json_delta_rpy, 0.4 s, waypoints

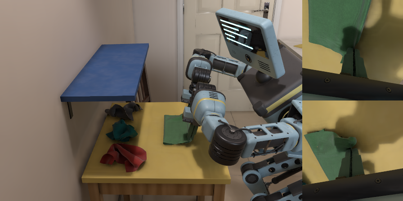R 491 -69 34, 24 0 -97, -97 1 -24, 2. L 491 104 33, 25 1 -97, -97 -1 -25, 2. Base. Camera 561 1156 715, 8 -90 -44, -100 -6 -5

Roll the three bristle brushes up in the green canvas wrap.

{"right": {"position": {"x": -5.5, "y": 0.0, "z": -4.2}, "rotation": {"roll": -0.2, "pitch": 0.2, "yaw": 0.0}, "grip": 0.03}, "left": {"position": {"x": -5.5, "y": 0.4, "z": -4.1}, "rotation": {"roll": 0.0, "pitch": 0.6, "yaw": 0.0}, "grip": 0.03}, "base": {"forward": 0.0, "left": -0.3, "turn_left": 0.0}}
